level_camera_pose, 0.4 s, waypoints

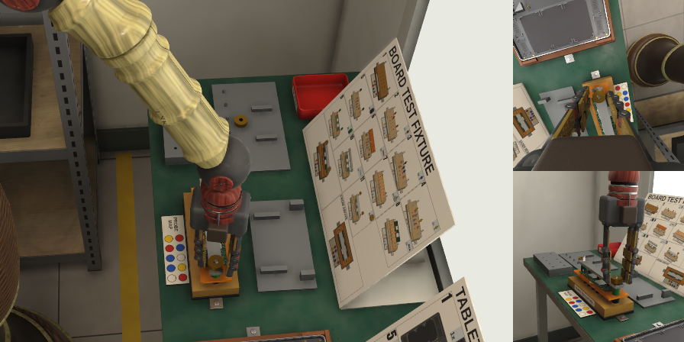R 16 1282 764, -1 100 0, -100 -1 8, 36. Camera 1386, 5 80 60, 100 -7 0
R504820441499600500400499508036

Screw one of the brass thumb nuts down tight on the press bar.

R504821441499600500402499482037
